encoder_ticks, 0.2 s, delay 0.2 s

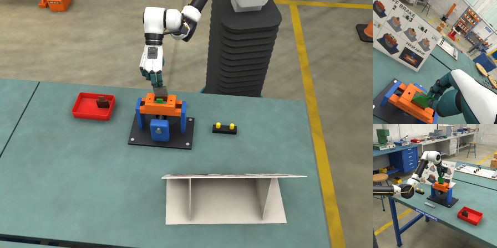R joints 63 36 73 25 -95 1, 596 -518 1118, 6 0 -100, 97 -25 6, 0, tips 16 38 124, 25 52 125, 6 53 125, -10 43 56, -22 42 51. Torso joints 329. Base. Camera 1425 -546 1946, -60 10 -79, 15 99 0
2765,2455,2882,2331,965,2056,0,16,38,124,25,52,125,6,53,125,-10,43,56,-22,42,51,329,0,0,2048

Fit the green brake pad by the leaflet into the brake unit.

2742,2460,2889,2335,984,2072,0,19,57,117,21,40,120,5,46,121,-10,43,56,-22,42,51,329,0,0,2048
